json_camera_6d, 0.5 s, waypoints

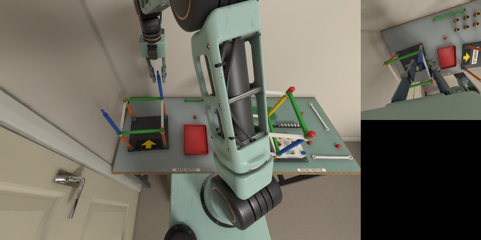R -100 -196 674, 0 54 84, 100 0 0, 32. Base. Head 0 57. Camera 808, 0 -54 -84
{"arm": {"position": [-0.100, -0.196, 0.674], "rotation": [0.003, -0.844, 0.537, 1.000, 0.003, 0.000], "gripper": 0.032}, "base": [0.000, 0.000, 0.000], "head": [-0.002, 1.002]}

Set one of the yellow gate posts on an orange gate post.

{"arm": {"position": [-0.099, -0.209, 0.655], "rotation": [0.002, -0.841, 0.542, 1.000, 0.002, 0.000], "gripper": 0.037}, "base": [0.000, 0.000, 0.000], "head": [-0.003, 1.000]}
